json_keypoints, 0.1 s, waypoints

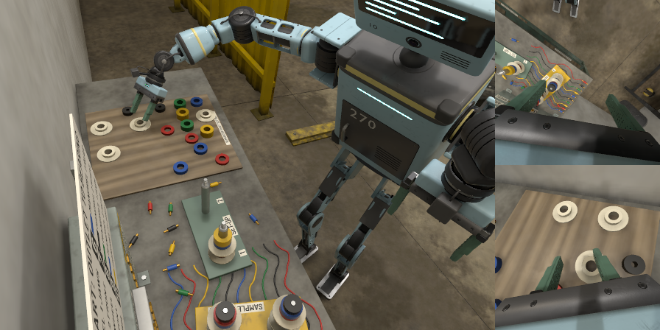R 522 -678 902, 64 9 -76, 13 -99 -1, 56. L 506 268 1259, 0 0 -100, 0 100 0, 110. Base. Camera 985 259 1755, -51 -44 -74, -72 69 9
{"right": {"points": [445.3, -688.6, 993.8, 516.9, -640.1, 902.4, 526.7, -715.2, 901.7]}, "left": {"points": [506.2, 268.3, 1379.0, 506.5, 333.0, 1258.8, 506.4, 203.0, 1259.1]}, "base": [0.0, 0.0, 0.000]}

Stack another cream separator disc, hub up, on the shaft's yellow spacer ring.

{"right": {"points": [438.2, -713.2, 986.1, 510.5, -665.4, 894.9, 520.2, -740.5, 894.5]}, "left": {"points": [506.2, 268.1, 1378.6, 506.2, 333.0, 1258.5, 506.3, 203.0, 1258.6]}, "base": [-0.2, 0.5, 0.000]}
